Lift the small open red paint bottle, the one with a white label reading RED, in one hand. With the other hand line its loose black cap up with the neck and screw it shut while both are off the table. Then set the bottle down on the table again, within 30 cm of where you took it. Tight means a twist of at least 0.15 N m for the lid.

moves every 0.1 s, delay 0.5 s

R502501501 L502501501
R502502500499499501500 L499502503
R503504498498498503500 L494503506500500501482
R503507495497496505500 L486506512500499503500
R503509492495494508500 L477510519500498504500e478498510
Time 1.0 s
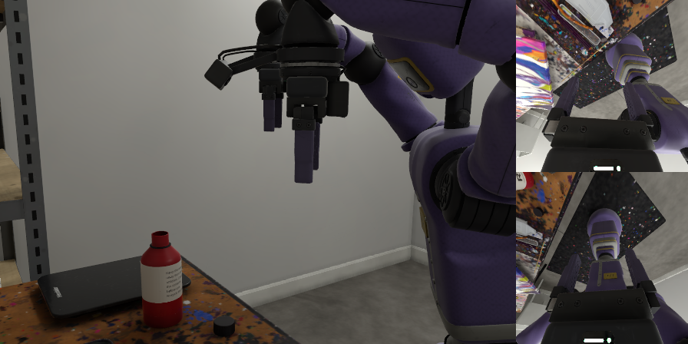C511 R507520454500600500520500598068e554490481 L514525372500600500520500598068e565494353

R504511489494492511500e505501519 L469512525501498504500e468503511
R505513487493490513500 L464514528501498505500e463506513
R505513485492489513500 L461516530501497506500e462509516
R505513485491489513500 L461516531502497507500e462511519
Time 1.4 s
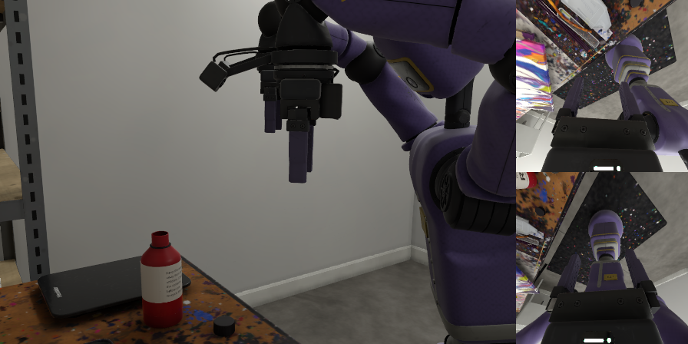C511 R508522453496600497517503598068e556489483 L510527375498600500520500598050e562493355

R505513485491490513500e500510521 L460516531502498507500e463513522
R506512485491490513500e498511519 L460515531501498507500e463516525
R505511486492490512500 L463514529501497506500e466517526
R504511487493491511500 L468513526501498506500e471517526
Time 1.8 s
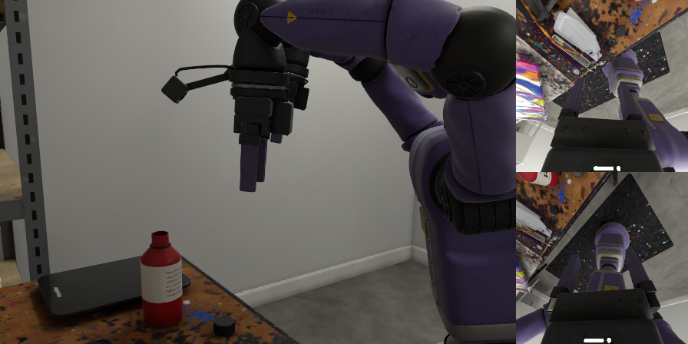C511 R509527447479597486501515599068e559489492 L494532386492600500516501599050e547495360

R504509490495493509500 L476510520501499505500e477518521
R504506494496495506500 L485507513501499503500e483520513
R503503497498497503500 L493504506501499502500e488515507
L498503502e494508504
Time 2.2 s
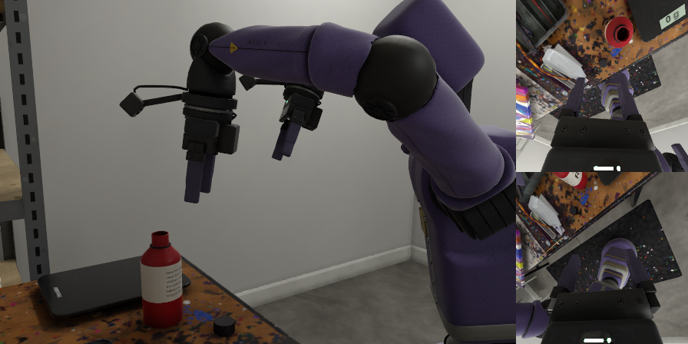C511 R510532440464588470482526595068e561492500 L476539399484599501512501599050e532501370

Le497504504
hold
hold
hold
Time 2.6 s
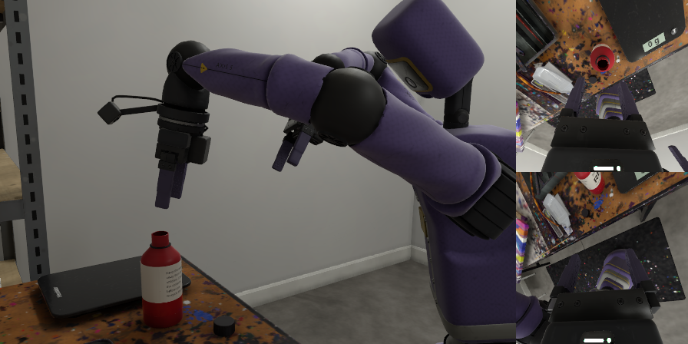C511 R511534437458582461472529592068e561493502 L468541405480598502511500599050e525508376

hold
hold
hold
R502502501 L504501501
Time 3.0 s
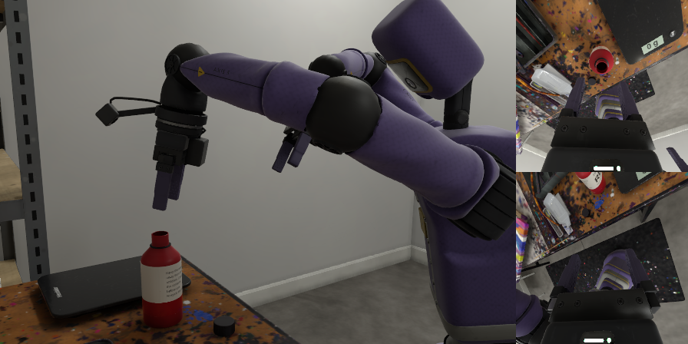C511 R511534437459583462472529592068e561494502 L468542405480598502511500599050e525509376

hold
R502501500
L502501500
hold
L502502500
R502502499499499501500 L501504500
R502503497498498503500 L500508500
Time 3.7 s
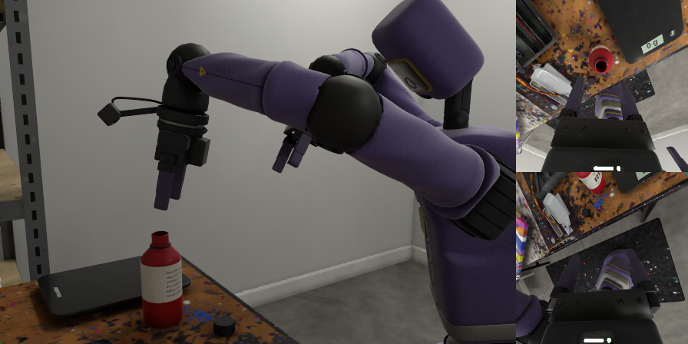C511 R511535437459583462472529592068e561494502 L468542406480598502511500599050e525509375

R503505495497497505500 L499515500
R503506493496495507500 L497521500
R503508491495494508500 L497523500
R504509490495493509500 L497522500
R505508489495492510500 L498516500500500501500
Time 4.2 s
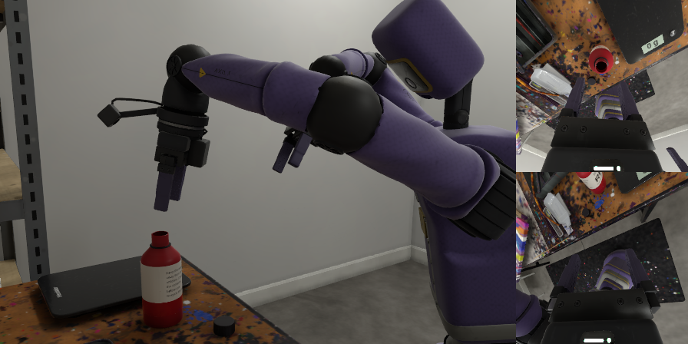C511 R512535436458582460471529591068e561494503 L468543406480598502511500599050e525510375

R505508489494492510500 L499510500500500501460
R505509489494493509500e494505502 L501505500500500500460
R506509489494493509500e491508503 L502502500500500500460
R506510489494492509500 L502501501500500500463
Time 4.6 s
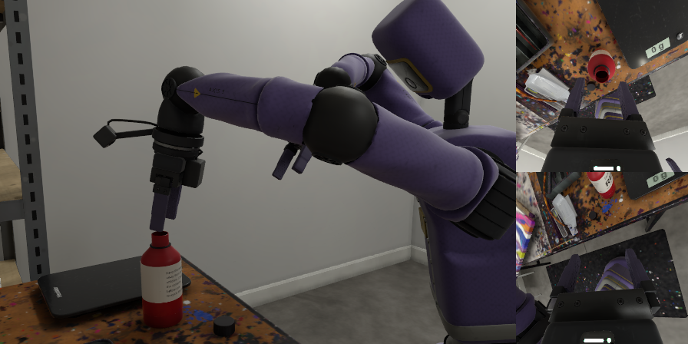C511 R512538433453574452460531586068e562494504 L466552406480598502511500599050e523513374

R506510489495492510500
R505509489495493510500
R505509489494492510500 L502500500
R506508489494492510500 L502497500
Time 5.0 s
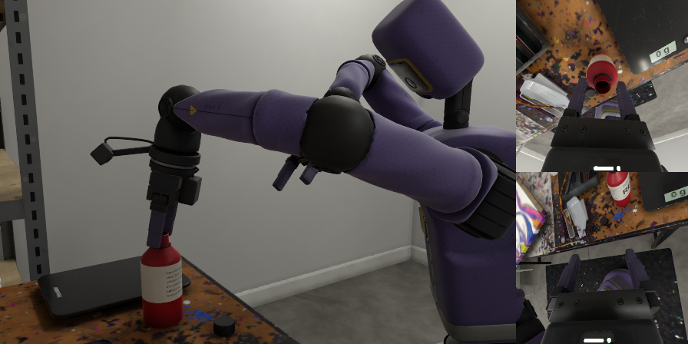C511 R514541428449562440446531578068e560496505 L465555405479598502511500599030e523514374

R506508489494493510500 L502493500
R506508489494493510500 L506488499
R506508489494492510500e488538503 L511484498
R506508490494492509500 L521482496
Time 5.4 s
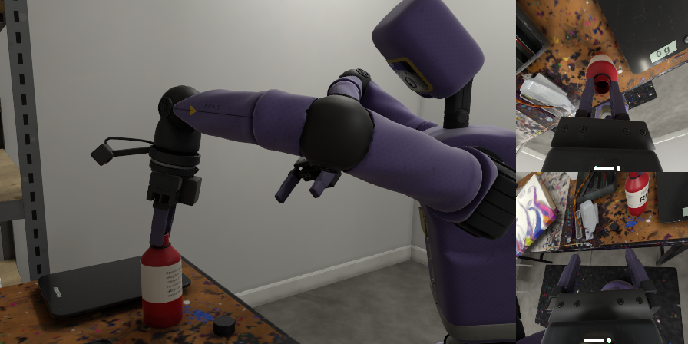C511 R515545423449549430433529569068e552508508 L465555406479598502511500599023e523514374

R506509490494493509500e494540503 L531484493
R507509489495492510500e496546500 L540488490e517498473
R506509489495492510500e500550499 L547493489
R505509490494493509500e504549497 L551497488
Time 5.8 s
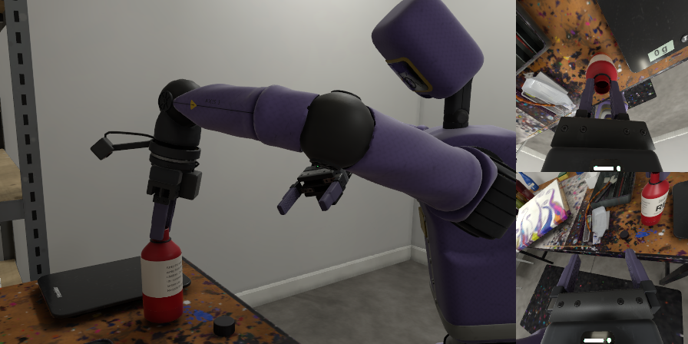C511 R517548418451535420422524558068e546523510 L466552405480598502511500599023e524512373

R506509491494493509500e507545495 L552499488
R506508491494493510500e508538494 L552500488
R506508489494493509500e507530492 L551500488
R504507486495494508500e503522488 L546500489
